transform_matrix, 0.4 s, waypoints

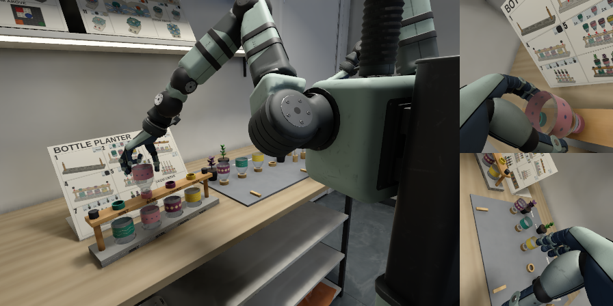R 389 -237 1132, 1 0 -100, 65 76 1, 81, tips 13 -10 103, 18 89 104, 3 90 105, -11 90 102. L 395 450 1003, -1 1 -100, -38 -93 0, 66, tips 12 0 105, 20 -79 105, 5 -79 105, -8 -34 55. Base. Camera -284 471 1218, 88 -38 -28, -41 -91 -5
right matrix: -0.764 0.645 0.007 0.389 0.645 0.764 0.002 -0.237 -0.004 0.006 -1.000 1.132; gripper: 0.081; thumb: 0.013 -0.010 0.103; index: 0.018 0.089 0.104; middle: 0.003 0.090 0.105; ring: -0.011 0.090 0.102
left matrix: 0.925 -0.379 -0.010 0.395 -0.379 -0.925 0.008 0.450 -0.012 -0.004 -1.000 1.003; gripper: 0.066; thumb: 0.012 0.000 0.105; index: 0.020 -0.079 0.105; middle: 0.005 -0.079 0.105; ring: -0.008 -0.034 0.055
base: 0.000 0.000 0.000

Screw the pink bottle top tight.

right matrix: -0.760 0.650 0.006 0.389 0.650 0.760 0.000 -0.236 -0.005 0.004 -1.000 1.132
left matrix: 0.891 0.455 -0.008 0.396 0.455 -0.891 0.003 0.450 -0.006 -0.007 -1.000 1.003; ring: -0.008 -0.033 0.055
